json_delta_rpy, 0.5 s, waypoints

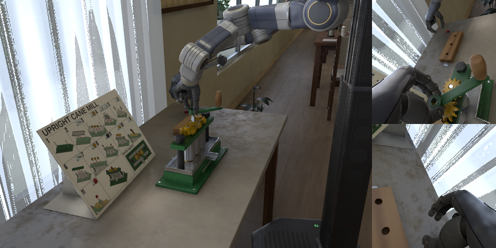R 587 -244 132, 0 0 -100, 91 42 0, 35, tips 15 22 124, 24 72 125, 6 72 126, -10 40 66, -22 39 60. L 476 183 226, -10 -9 -99, -51 86 -2, 18, tips 15 -30 124, 23 -62 126, 5 -65 125, -10 -43 56, -22 -42 51. Base. Camera 328 1286 622, 15 -92 -37, -99 -14 -3

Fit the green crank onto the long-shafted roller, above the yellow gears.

{"right": {"position": {"x": -0.4, "y": -0.4, "z": 0.1}, "rotation": {"roll": 0.0, "pitch": -0.1, "yaw": 0.0}, "thumb": {"thumb_x": 0.3, "thumb_y": 0.2, "thumb_z": 0.7}, "index": {"index_x": 0.6, "index_y": 0.2, "index_z": 0.5}, "middle": {"middle_x": 0.0, "middle_y": 0.2, "middle_z": 0.1}, "ring": {"ring_x": 0.0, "ring_y": 0.0, "ring_z": 0.1}, "little": {"little_x": 0.2, "little_y": 0.0, "little_z": 0.1}}, "left": {"position": {"x": -0.4, "y": -0.7, "z": -13.6}, "grip": 0.04, "thumb": {"thumb_x": 3.4, "thumb_y": -31.4, "thumb_z": -13.9}, "index": {"index_x": -3.0, "index_y": 18.6, "index_z": -7.2}, "middle": {"middle_x": 0.0, "middle_y": 16.0, "middle_z": -7.0}, "ring": {"ring_x": -0.1, "ring_y": -0.2, "ring_z": -0.1}, "little": {"little_x": 0.5, "little_y": 0.5, "little_z": 0.5}}}
